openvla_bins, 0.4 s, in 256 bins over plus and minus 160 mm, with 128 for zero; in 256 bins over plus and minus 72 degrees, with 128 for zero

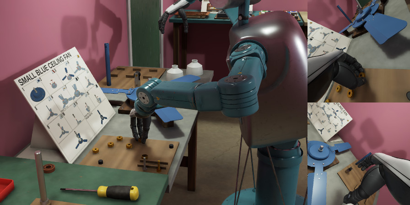R 89 -314 1775, 1 93 36, -100 3 -3, 86, tips 15 -4 124, 21 97 125, 4 98 125. L -41 117 1349, 2 93 36, 49 31 -82, 12, tips 16 -34 124, 24 -61 125, 7 -60 125. Base. Camera 616, -2 -93 -36

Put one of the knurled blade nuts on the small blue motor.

128 128 128 128 128 128 231 128 128 128 128 128 128 128 128 128 128 121 125 128 128 128 0 128 128 128 128 129 128 128 129 128 128 128 128
